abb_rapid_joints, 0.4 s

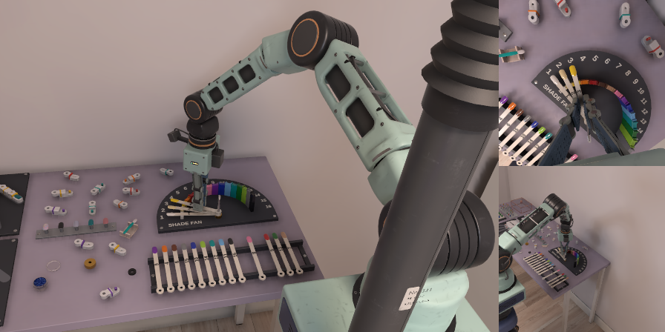R joints -5 66 24 76 -31 45 -21, 588 199 824, 0 0 -100, 87 -50 0, 9. Torso joints 438. Base. Camera -345 382 1626, 77 -25 -58, -25 -96 9
MoveAbsJ [-5.1,65.8,23.9,75.9,-31.5,44.8,-21.3], vmax, fine, tool0;
g_MoveTo 8.7;
Set_torso [437.8];
Set_base [0.0,0.0,0.0];

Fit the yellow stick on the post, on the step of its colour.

MoveAbsJ [-4.8,63.3,24.4,77.4,-30.8,45.8,-21.2], vmax, fine, tool0;
g_MoveTo 18.9;
